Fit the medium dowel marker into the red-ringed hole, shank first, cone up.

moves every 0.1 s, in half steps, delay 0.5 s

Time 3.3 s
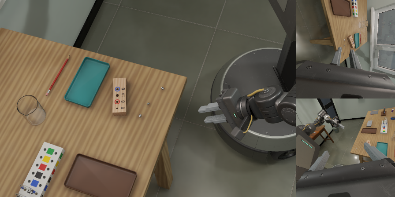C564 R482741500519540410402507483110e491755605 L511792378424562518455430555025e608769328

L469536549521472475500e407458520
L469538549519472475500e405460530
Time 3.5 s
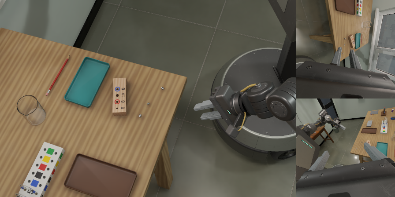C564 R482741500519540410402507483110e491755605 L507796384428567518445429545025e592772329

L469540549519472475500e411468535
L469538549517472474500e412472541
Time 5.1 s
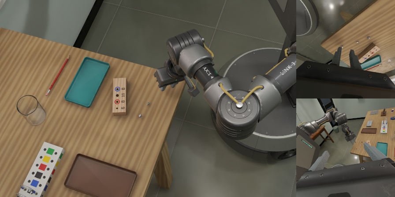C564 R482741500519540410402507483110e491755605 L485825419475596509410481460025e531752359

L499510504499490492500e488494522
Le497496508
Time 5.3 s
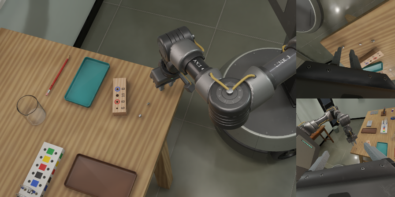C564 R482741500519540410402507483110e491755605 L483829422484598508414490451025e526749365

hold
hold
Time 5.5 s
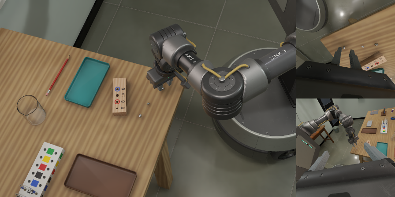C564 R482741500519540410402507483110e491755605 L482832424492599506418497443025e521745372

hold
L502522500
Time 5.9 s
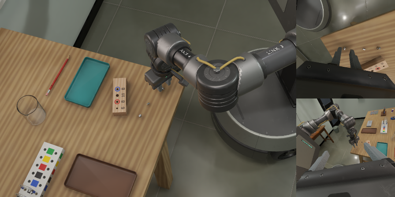C564 R482741500519540410402507483110e491755605 L482834424496600506421500439025e520744375

L502532500498500500500
L502520500
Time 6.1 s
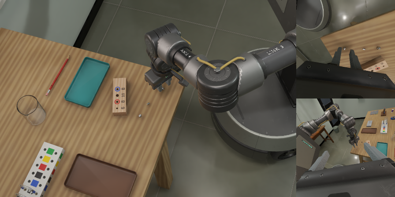C564 R482741500519540410402507483110e491755605 L482834424496600506421500439025e520744375

L502512500500500500500
L500506500
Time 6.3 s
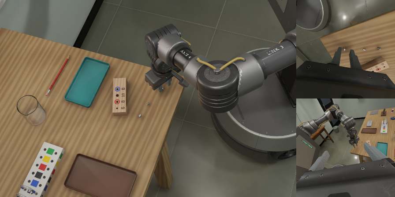C564 R482741500519540410402507483110e491755605 L482836424496600506421500439025e520745375

hold
hold
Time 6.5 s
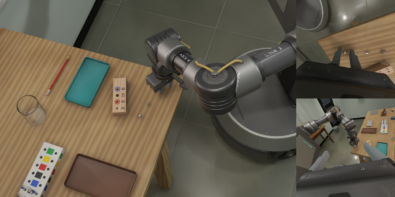C564 R482741500519540410402507483110e491755605 L482841425496600506421500439025e519749375

L500500500500500500475
hold
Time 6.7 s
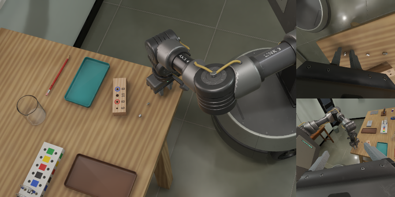C564 R482741500519540410402507483110e491755605 L483843425496600505421500439025e519751376

hold
hold
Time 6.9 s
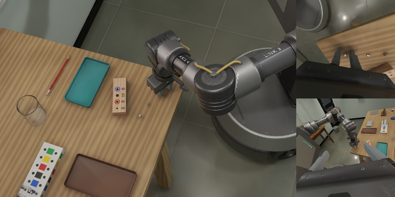C564 R482741500519540410402507483110e491755605 L483843425496600505421500439025e519751376

hold
hold
hold
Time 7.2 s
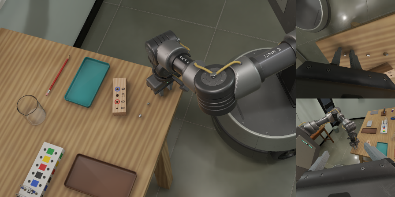C564 R482741500519540410402507483110e491755605 L483843425496600505421500439025e519751376

hold
L498494500500510502500
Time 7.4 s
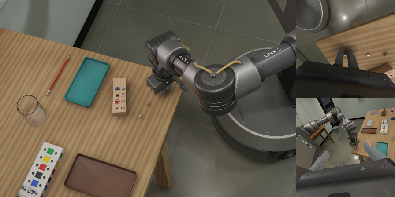C564 R482741500519540410402507483110e491755605 L483843425496600505421500439009e519751376

L496488499501520506500
L494484497502530511500
L494482497502534513500
L492482497502538513500
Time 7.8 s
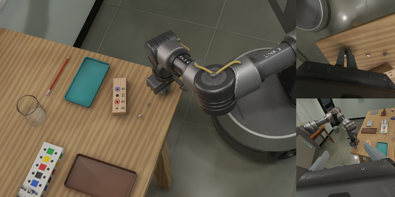C564 R482741500519540410402507483110e491755605 L483843425496600505421500439009e519751376

L490480496500540514500
L487480494500540514500e511478486
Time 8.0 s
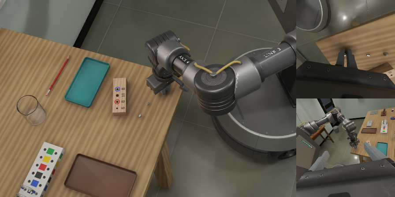C564 R482741500519540410402507483110e491755605 L482843425496600505419500441009e519751376

L487482496499538516500
L485484495499538516500
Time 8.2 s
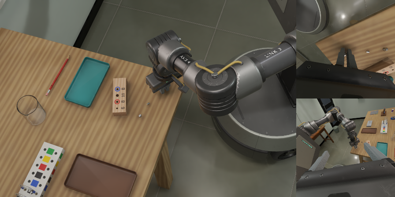C564 R482741500519540410402507483110e491755605 L482841425493600507414497449009e520749374

L485484495497538518500
L483482495497538518500
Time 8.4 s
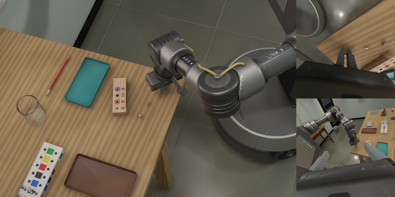C564 R482741500519540410402507483110e491755605 L481839424489599508408494460009e521748373

L481482495497536518500
L481484495497536518500
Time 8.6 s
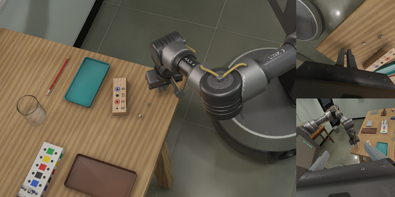C564 R482741500519540410402507483110e491755605 L480837424486599510404489474009e522746371

L481484495495538519500
L479486494495536519500
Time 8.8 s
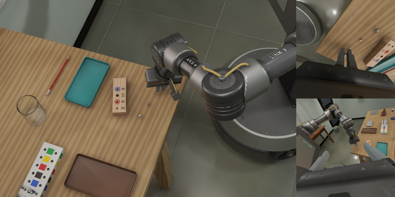C564 R482741500519540410402507483110e491755605 L478836423482598511402483487009e524745369

L477486494494536521500
L475486494492536521500e513490486
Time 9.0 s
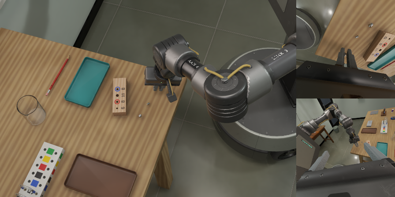C564 R482741500519540410402507483110e491755605 L477834423477597513403477500009e525744368

L475486492492534523500
L475488494492534523500
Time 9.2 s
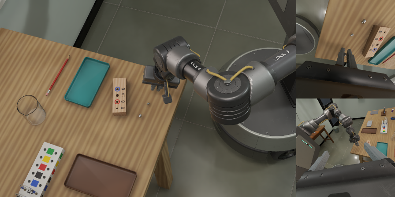C564 R482741500519540410402507483110e491755605 L475832422473595515405471512009e526743366

L477490494492534523500
L475490494490532525500
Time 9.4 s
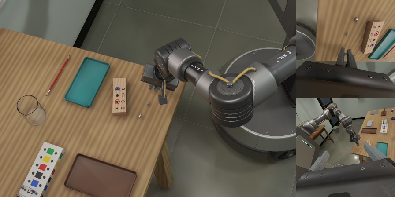C564 R482741500519540410402507483110e491755605 L473831422469594517410466525009e527743364

L473490491490530525500
L475492494489532527500
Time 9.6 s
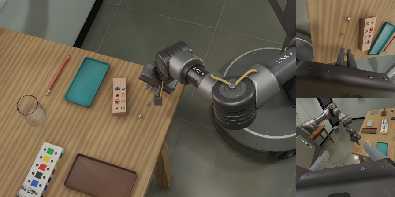C564 R482741500519540410402507483110e491755605 L470830421464592519416460537009e529742363

L475492494487530526500
L473492491487530526500
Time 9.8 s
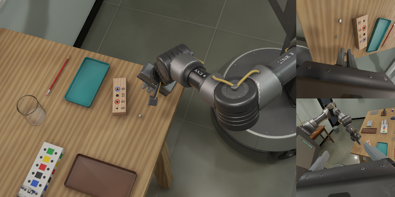C564 R482741500519540410402507483110e491755605 L467828420458588521427454550009e531742360

L473492493487528528500
L473494493487528528500e513510486
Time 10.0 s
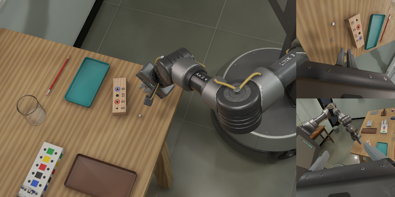C564 R482741500519540410402507483110e491755605 L465827420455586522434451557009e531742359

L475496494487526530500
L473494493487526530500
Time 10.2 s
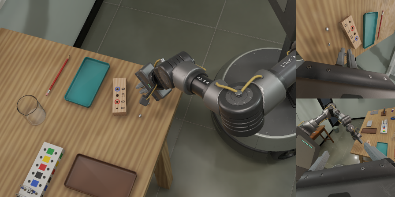C564 R482741500519540410402507483110e491755605 L462826419450583524446448566009e533743358

L475498492485524530500
L475498492484524532500
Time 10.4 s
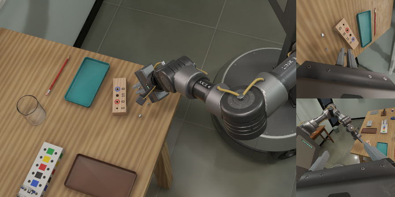C564 R482741500519540410402507483110e491755605 L460826418445580526458447574009e534744356

L477500494484522532500
L477500494484520534500
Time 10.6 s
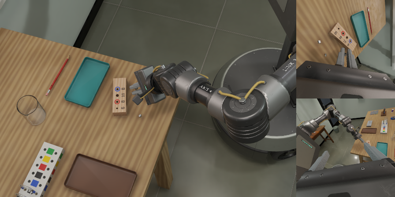C564 R482741500519540410402507483110e491755605 L457825418440575528470447579009e535746355

L477502494484520534500
L479504492482518533500
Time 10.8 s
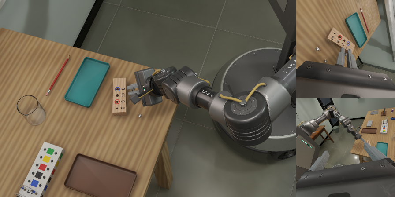C564 R482741500519540410402507483110e491755605 L454825417436570530483449584009e536747354

L481504495482518535500e504532499
L483506495484516536500
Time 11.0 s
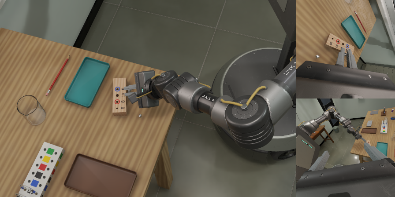C564 R482741500519540410402507483110e491755605 L452825416431565532495452588009e537750352

L482508497483514538500
L485510495483512538500
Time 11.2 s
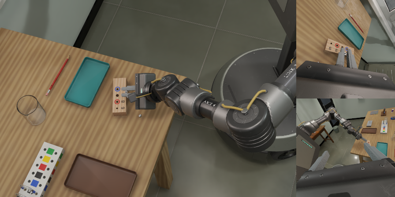C564 R482741500519540410402507483110e491755605 L449825416426559533507458590009e538753351

L489510496484510536500
L492510497484508532500e507556505
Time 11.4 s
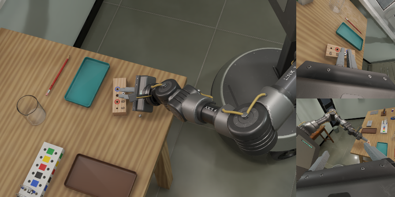C564 R482741500519540410402507483110e491755605 L447825415422552535517465592009e539757351

L494510499487506528500e511558504
L496508499490504521500
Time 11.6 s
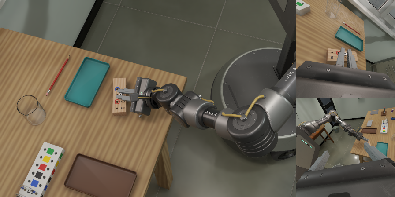C564 R482741500519540410402507483110e491755605 L445825414419545537527473593009e540760351

L498504500495502515500
hold
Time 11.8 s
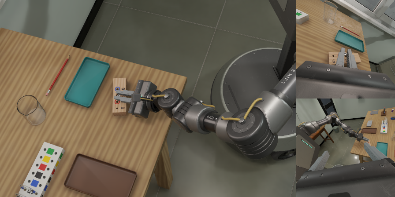C564 R482741500519540410402507483110e491755605 L443826414415537538533482593009e540765351

hold
L500500500
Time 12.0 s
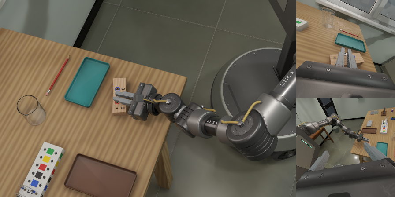C564 R482741500519540410402507483110e491755605 L442827414412529538538491592009e540770352

hold
hold
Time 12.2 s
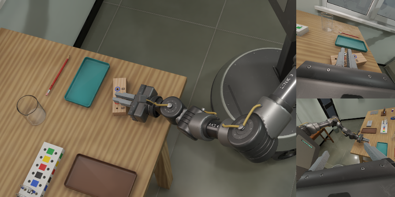C564 R482741500519540410402507483110e491755605 L442828414411524539539498592009e541775352

L500506500498500500500
L500514498
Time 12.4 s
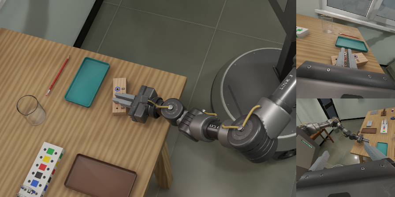C564 R482741500519540410402507483110e491755605 L442829414410521539540500592009e542777353

L500516498
L500512500
L500506500
L500506500
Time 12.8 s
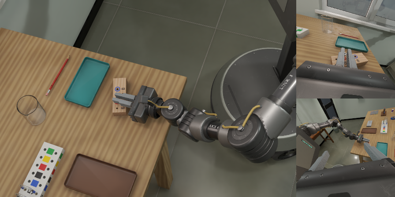C564 R482741500519540410402507483110e491755605 L442829413410521539540500592009e542777353

L500506500
L500506502
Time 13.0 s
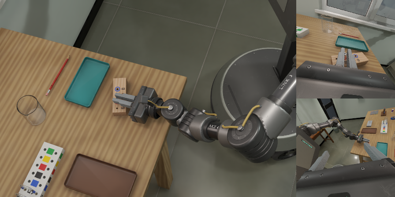C564 R482741500519540410402507483110e491755605 L442830413410521539540501592009e541777353

L500506500
L500508500
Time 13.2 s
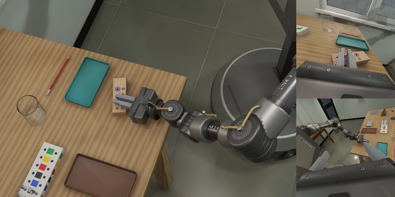C564 R482741500519540410402507483110e491755605 L442831413410521539540501592009e541778353

hold
hold
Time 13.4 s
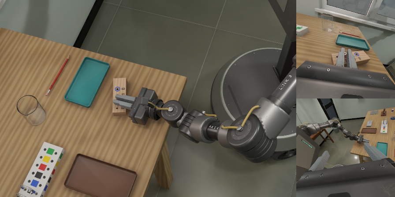C564 R482741500519540410402507483110e491755605 L442832413410521539540501592009e541779353

hold
L500500500
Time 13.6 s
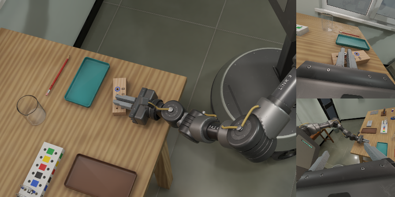C564 R482741500519540410402507483110e491755605 L442832413410521539540501592009e541779354

L500500500500502500515
hold
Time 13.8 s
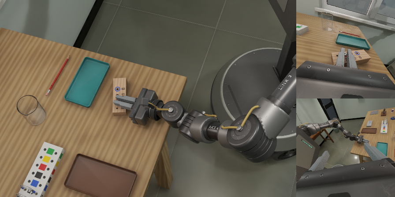C564 R482741500519540410402507483110e491755605 L442833413410521539540501592009e541780354

hold
hold
L500496500498500500526
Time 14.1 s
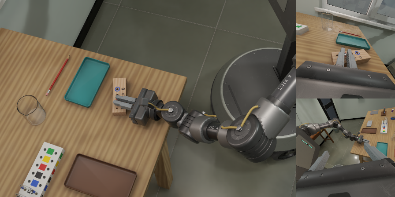C564 R482741500519540410402507483110e491755605 L442833413410521539540501592009e541780354

L502484500497500495500
L504466499495500491500
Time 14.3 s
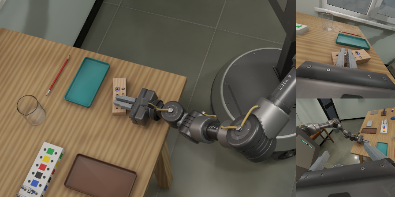C564 R482741500519540410402507483110e491755605 L442833413410521539540501592009e541780354

L517444493493500481500
L531428485489500472500
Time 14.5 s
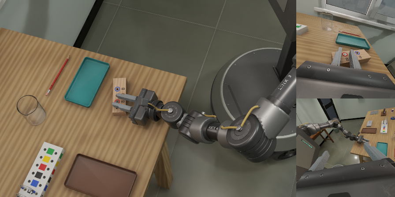C564 R482741500519540410402507483110e491755605 L442833413411521539540501591024e541780354

L542424481486500465500
Re500500500 L546436482484500465500e516374478
